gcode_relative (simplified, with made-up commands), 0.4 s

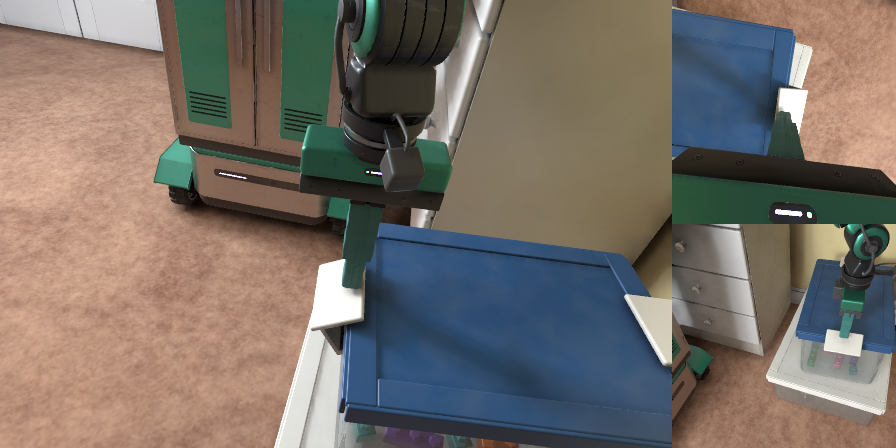R 844 275 420, 0 0 -100, 10 -100 0, 0. Camera 1190 278 773, -77 -7 -64, -17 98 11

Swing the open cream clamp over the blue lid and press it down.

G91 G1 X-2.3 Y24.3 Z-5.3
